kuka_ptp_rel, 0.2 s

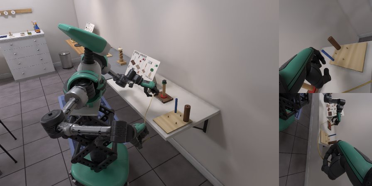R joints 100 110 -77 84 133 -94 -111, 332 -569 252, 43 -1 -90, 10 99 4, 0, tips 17 40 107, 19 52 108, 7 45 63, -10 43 56, -22 42 51. L joints 45 16 -54 125 2 -92 43, 462 -45 152, 31 -5 -95, -90 31 -31, 5, tips 18 -32 107, 18 -61 108, 6 -43 74, -10 -40 66, -21 -39 59. Torso joints 231. Base. Camera 299 -1115 840, 5 85 -52, 100 -8 -4

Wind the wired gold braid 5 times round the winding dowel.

R: PTP_REL {A1 -0.04, A2 -0.32, A3 0.27, A4 -1.01, A5 -0.11, A6 -0.64, A7 -0.36}
L: GRIP(5.3)
